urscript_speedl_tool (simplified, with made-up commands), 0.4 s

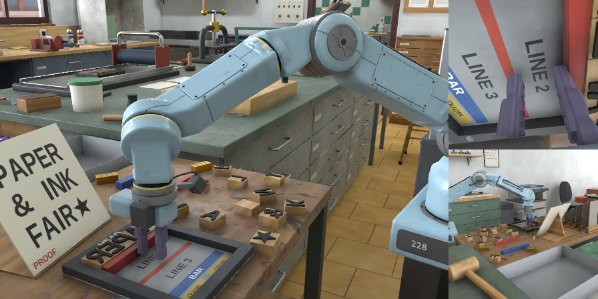R -104 360 608, 1 100 0, -88 1 47, 26. Base. Camera 388, 0 30 95, 100 0 0

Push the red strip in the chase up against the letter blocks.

speedl(in_tool([0.000, -0.016, -0.024, 0.00, 0.00, 0.00]), a=5)
rq_move(163)
set_base([0.000, 0.000, 0.000])
